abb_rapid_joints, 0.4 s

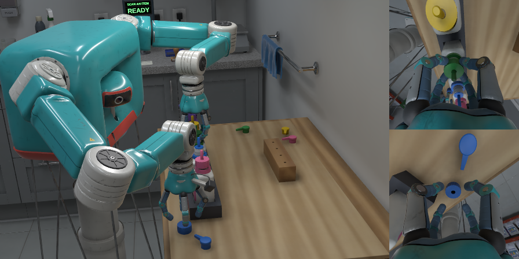R joints 53 53 -71 125 -115 86 63, 330 -199 63, 1 0 -100, -95 -31 -1, 54, tips 0 -34 123, 33 0 123, 0 34 123, -34 0 123. L joints 79 34 -75 123 -98 90 157, 309 72 166, 2 2 -100, 59 81 3, 32, tips 0 22 122, 23 0 122, 0 -23 122, -22 0 122. Torso joints 535. Base. Camera 609 -1228 730, -21 90 -38, 98 21 -5
T_ROB_R: MoveAbsJ [53.1,52.5,-70.7,124.9,-115.0,86.4,63.2], vmax, fine, tool0;
T_ROB_R: g_MoveTo 53.8;
T_ROB_R: Set_thumb [0.0,-33.7,123.3];
T_ROB_R: Set_index [33.4,0.0,123.5];
T_ROB_R: Set_middle [0.0,33.5,123.4];
T_ROB_R: Set_ring [-33.8,0.0,123.3];
T_ROB_L: MoveAbsJ [79.3,34.3,-74.9,123.0,-97.5,90.3,157.4], vmax, fine, tool0;
T_ROB_L: g_MoveTo 32.0;
T_ROB_L: Set_thumb [0.0,22.1,122.5];
T_ROB_L: Set_index [23.0,0.0,122.5];
T_ROB_L: Set_middle [0.0,-23.2,122.2];
T_ROB_L: Set_ring [-22.2,0.0,122.4];
Set_torso [534.9];
Set_base [0.0,0.0,0.0];

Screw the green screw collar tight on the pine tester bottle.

T_ROB_R: MoveAbsJ [53.0,52.5,-70.7,124.8,-115.2,86.3,63.2], vmax, fine, tool0;
T_ROB_R: g_MoveTo 53.6;
T_ROB_R: Set_thumb [0.0,-33.4,123.3];
T_ROB_R: Set_index [33.5,0.0,123.4];
T_ROB_R: Set_middle [0.0,33.6,123.4];
T_ROB_R: Set_ring [-33.2,0.0,123.6];
T_ROB_L: MoveAbsJ [79.9,34.5,-75.8,123.0,-97.6,89.1,147.5], vmax, fine, tool0;
T_ROB_L: g_MoveTo 14.5;
T_ROB_L: Set_thumb [0.0,6.1,115.5];
T_ROB_L: Set_index [0.0,0.0,111.5];
T_ROB_L: Set_middle [0.0,-0.2,111.2];
T_ROB_L: Set_ring [0.8,0.0,111.4];
Set_torso [536.0];
